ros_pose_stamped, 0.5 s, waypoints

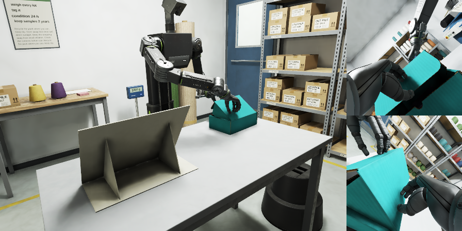R 555 -18 922, 3 13 -99, 19 97 14, 21, tips 9 23 104, 17 56 105, 3 57 106, -10 57 102, -23 58 92. L 428 54 937, 72 -14 -68, -67 12 -74, 31, tips 13 -17 105, 17 -61 105, 3 -59 104, -10 -63 102, -23 -65 92. Base. Camera 1233 -1080 1281, -71 64 -29, 68 73 -5
right_pose: {position: {x: 0.5551, y: -0.0178, z: 0.9221}, orientation: {x: 0.095, y: 0.993, z: 0.068, w: 0.008}}
right_gripper: {position: 0.0212}
right_thumb: {thumb_x: 0.0088, thumb_y: 0.0227, thumb_z: 0.1042}
right_index: {index_x: 0.0175, index_y: 0.0562, index_z: 0.1054}
right_middle: {middle_x: 0.0032, middle_y: 0.0569, middle_z: 0.1055}
right_ring: {ring_x: -0.0104, ring_y: 0.0570, ring_z: 0.1023}
right_little: {little_x: -0.0227, little_y: 0.0585, little_z: 0.0920}
left_pose: {position: {x: 0.4277, y: 0.0541, z: 0.9373}, orientation: {x: -0.584, y: 0.705, z: -0.311, w: 0.255}}
left_gripper: {position: 0.0306}
left_thumb: {thumb_x: 0.0131, thumb_y: -0.0167, thumb_z: 0.1047}
left_index: {index_x: 0.0171, index_y: -0.0606, index_z: 0.1050}
left_middle: {middle_x: 0.0031, middle_y: -0.0592, middle_z: 0.1044}
left_ring: {ring_x: -0.0104, ring_y: -0.0628, ring_z: 0.1022}
left_little: {little_x: -0.0227, little_y: -0.0648, little_z: 0.0921}
base: {forward: 0.0000, left: 0.0000, turn_left: 0.000}

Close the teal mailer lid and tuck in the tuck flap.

right_pose: {position: {x: 0.5503, y: -0.0174, z: 0.9165}, orientation: {x: 0.095, y: 0.993, z: 0.069, w: 0.006}}
right_gripper: {position: 0.0221}
right_thumb: {thumb_x: 0.0183, thumb_y: 0.0213, thumb_z: 0.1048}
right_index: {index_x: 0.0175, index_y: 0.0568, index_z: 0.1055}
right_middle: {middle_x: 0.0032, middle_y: 0.0570, middle_z: 0.1057}
right_ring: {ring_x: -0.0104, ring_y: 0.0566, ring_z: 0.1023}
right_little: {little_x: -0.0227, little_y: 0.0581, little_z: 0.0920}
left_pose: {position: {x: 0.4292, y: 0.0531, z: 0.9204}, orientation: {x: -0.594, y: 0.716, z: -0.285, w: 0.232}}
left_gripper: {position: 0.0345}
left_thumb: {thumb_x: 0.0132, thumb_y: -0.0166, thumb_z: 0.1047}
left_index: {index_x: 0.0182, index_y: -0.0637, index_z: 0.1059}
left_middle: {middle_x: 0.0030, middle_y: -0.0648, middle_z: 0.1061}
left_ring: {ring_x: -0.0104, ring_y: -0.0627, ring_z: 0.1021}
base: {forward: -0.0001, left: 0.0001, turn_left: 0.000}
